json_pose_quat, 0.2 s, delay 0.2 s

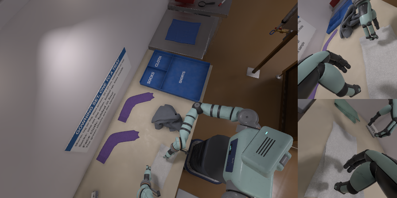R 430 120 36, 0 0 -100, 52 85 0, 37, tips 13 15 105, 18 64 106, 3 64 105. L 522 290 112, 0 0 -100, -40 92 0, 42, tips 12 -12 104, 18 -67 105, 3 -67 105. Base. Camera 462 163 1213, 22 -33 -92, -92 -37 -10
{"right": {"position": [0.430, 0.120, 0.036], "rotation": [0.001, 0.270, 0.963, 0.000], "gripper": 0.037, "thumb": [0.013, 0.015, 0.105], "index": [0.018, 0.064, 0.106], "middle": [0.003, 0.064, 0.105]}, "left": {"position": [0.522, 0.290, 0.112], "rotation": [0.001, -0.203, 0.979, -0.001], "gripper": 0.042, "thumb": [0.012, -0.012, 0.104], "index": [0.018, -0.067, 0.105], "middle": [0.003, -0.067, 0.105]}, "base": [0.000, 0.000, 0.000]}

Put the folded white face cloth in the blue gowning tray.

{"right": {"position": [0.427, 0.135, 0.042], "rotation": [0.001, 0.219, 0.976, -0.001], "gripper": 0.040, "thumb": [0.013, 0.013, 0.105], "index": [0.018, 0.066, 0.106], "middle": [0.003, 0.066, 0.105]}, "left": {"position": [0.516, 0.255, 0.096], "rotation": [0.000, -0.097, 0.995, -0.002], "gripper": 0.043, "thumb": [0.012, -0.011, 0.104], "index": [0.018, -0.066, 0.105], "middle": [0.004, -0.067, 0.105]}}
